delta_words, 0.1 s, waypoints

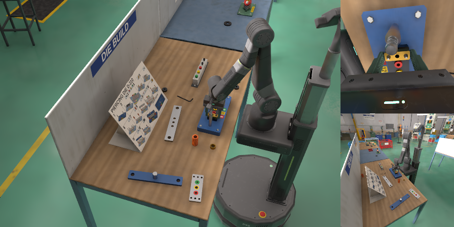R 215 1433 1373, 0 100 0, -94 0 33, 59. Base. Camera 1493, -1 72 70, 100 2 0

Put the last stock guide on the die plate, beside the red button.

R down 1 tipaway 0 open 13 B500500500
